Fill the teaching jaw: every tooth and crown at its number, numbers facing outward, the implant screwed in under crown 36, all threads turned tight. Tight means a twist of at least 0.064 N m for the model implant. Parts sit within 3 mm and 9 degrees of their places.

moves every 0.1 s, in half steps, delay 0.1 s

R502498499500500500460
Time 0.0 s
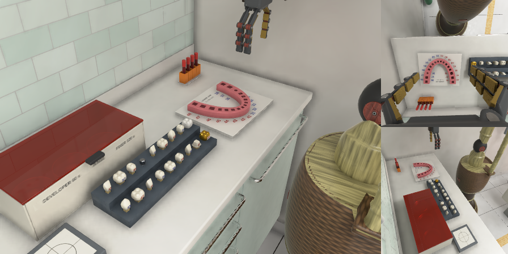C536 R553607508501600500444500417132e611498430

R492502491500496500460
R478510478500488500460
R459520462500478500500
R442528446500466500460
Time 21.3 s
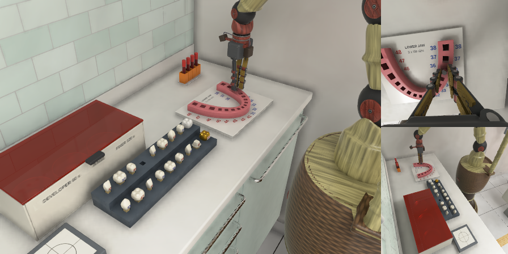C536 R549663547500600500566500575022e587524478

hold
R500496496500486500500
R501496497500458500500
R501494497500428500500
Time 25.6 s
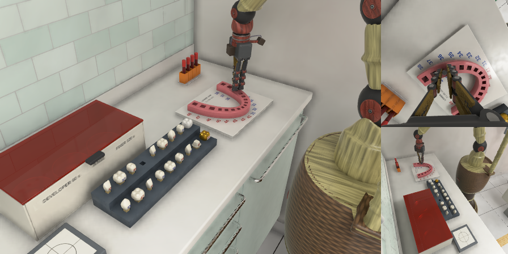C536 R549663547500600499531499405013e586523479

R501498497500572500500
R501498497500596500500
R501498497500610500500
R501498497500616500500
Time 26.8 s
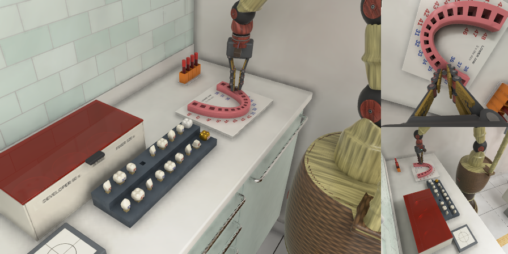C536 R548663547500600500408500539013e586524479

R502498499501616502500
R502498499500616500500
R502498499500616500500
R502498499500616500500
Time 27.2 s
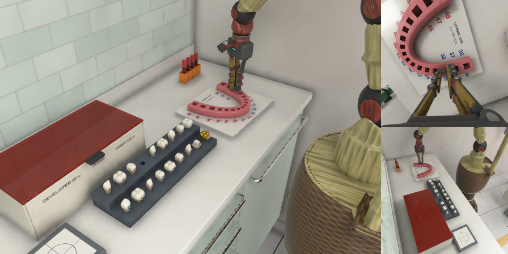C536 R548663547500600499456500590013e587524479

R502498499500616500500
R502498499500616500500
R502498499500606500500
R502498499500590500500
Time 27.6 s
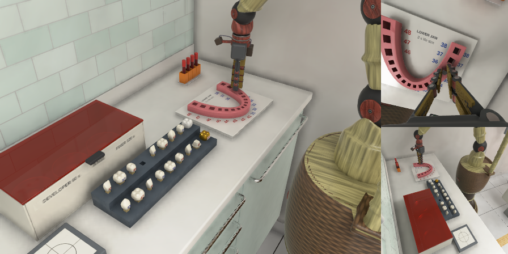C536 R548663547500600500536500593013e587524478

R502498499500562500512
hold
R503498498500508500500
Re492500514
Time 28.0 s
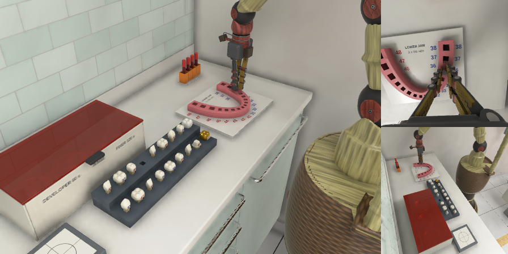C536 R548663547500600500566500575013e586524478

hold
hold
hold
hold
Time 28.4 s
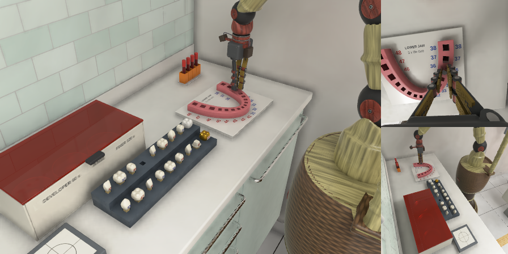C536 R548663547500600500567500574016e586523479

hold
R498496497
R498496497500484500500
R500494496500458500500
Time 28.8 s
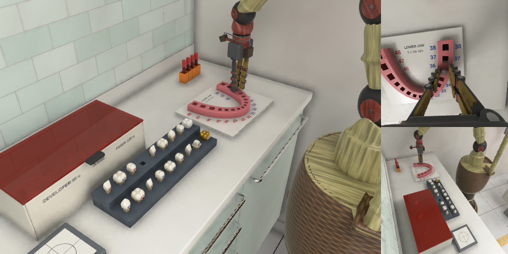C536 R549664547500600500566500575025e586523479

R501494497500428500500
R501494497500404500500
R501496497500390500500
R501496497503386501500
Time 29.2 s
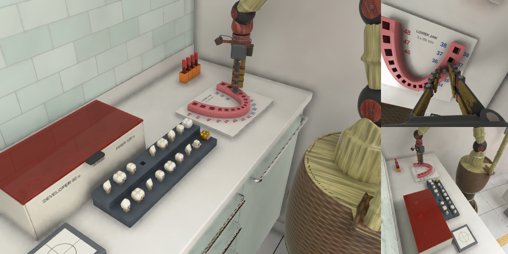C536 R548663547500600500518500598025e586523479

R501496497503384501500
R501496497500384500500
R501498497499384498500
R502498499500384500500
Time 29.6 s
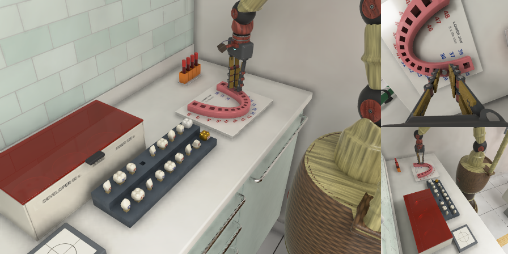C536 R548663547500600500432500574025e586523479

R501496497502384499500
R501496497502384499500
R501496497500384500500
R501496497500384500500
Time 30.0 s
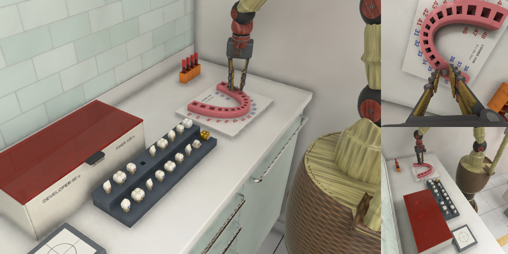C536 R548663547500600500401500511025e586523479

R501496497500384500500
R501496497502384499500
R501496497500384500500
R501496497500384500500
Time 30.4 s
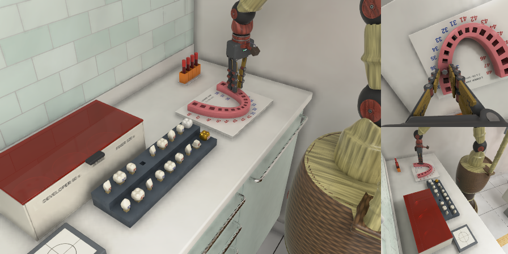C536 R549663547500600500424500434025e586523479

R501498497500384500500
R501498497503384501500
R501496497503394501500
R501496497500412500500
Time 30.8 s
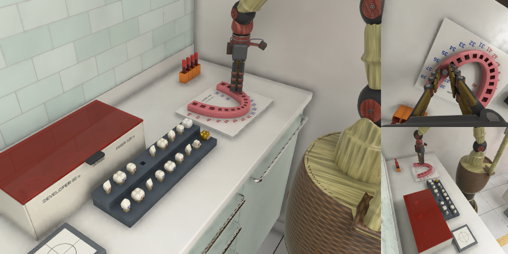C536 R548663547500600500496500400025e586523479

R501496497500440500500
R501498497500470500500
hold
hold
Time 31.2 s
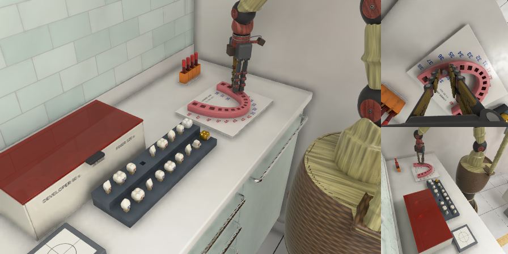C536 R548663547500600500532500405025e587523479

hold
R501496497500500500475
hold
hold
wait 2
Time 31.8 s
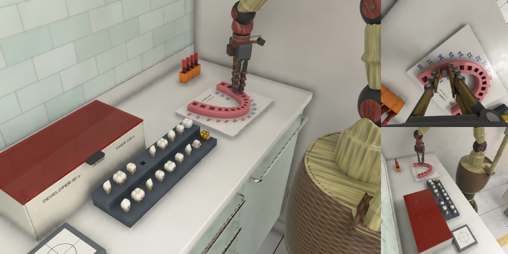C536 R549663547500600499532500405022e586523479

hold
hold
hold
hold
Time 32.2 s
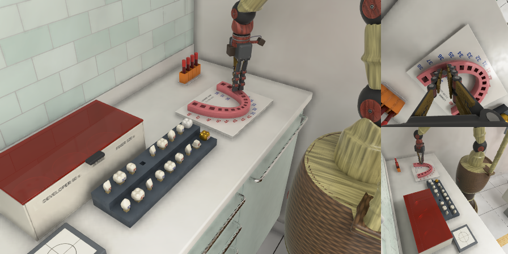C536 R549663547500600499532500405014e586524479

hold
R501496497502516499500
R501496497502542499500
R501498497500570500500
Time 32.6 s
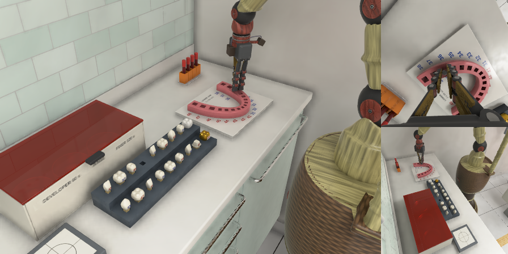C536 R549663547500600500528500404013e586523479

R501498497501594502500
R501498497501610502500
R501498497500614500500
R499498498498614501500
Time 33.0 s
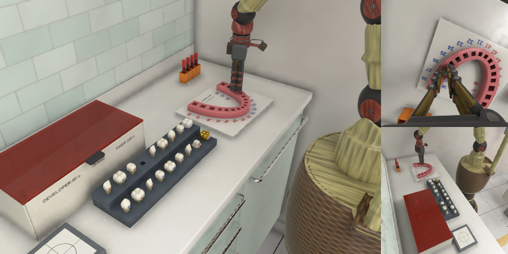C536 R549663547500600500468500405013e586523478

R499498498498614501500
R500498500501616502500
R502498499501616502500
R502498499501616502500
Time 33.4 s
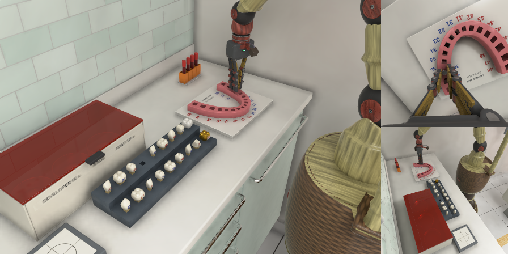C536 R548663547500600500409500458013e586524479

R500498500500616500500
R502498499500616500500
R502498499501614502500
R502498499501614502500
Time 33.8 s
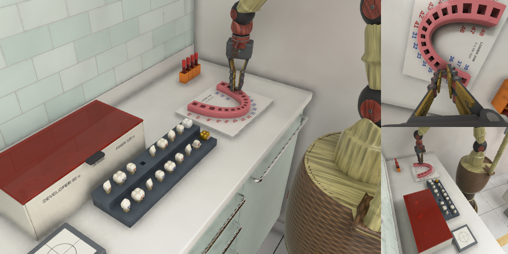C536 R548664547500600500407500537013e586524479

R502498499501616502500
R502498499500616500500
R502498499500614500500
R502498499500614500500
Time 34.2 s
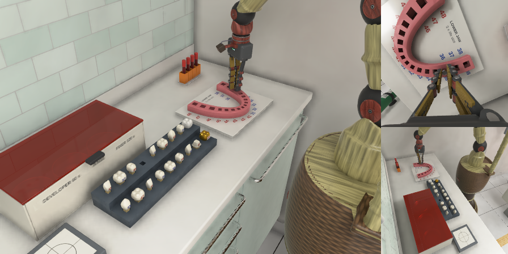C536 R548664547500600500464500593013e586524479

R502498499501616502500
R502498499501606502500
R503498498500590500500
R502498499500562500500
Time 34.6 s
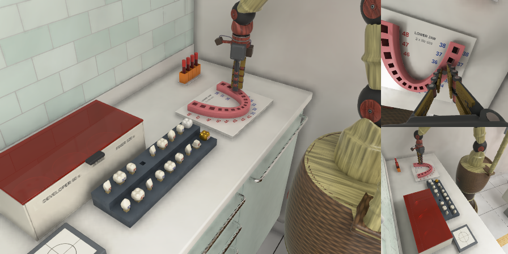C536 R548664547500600500540500592014e586524479

R502498499500530500500
hold
hold
R503496501
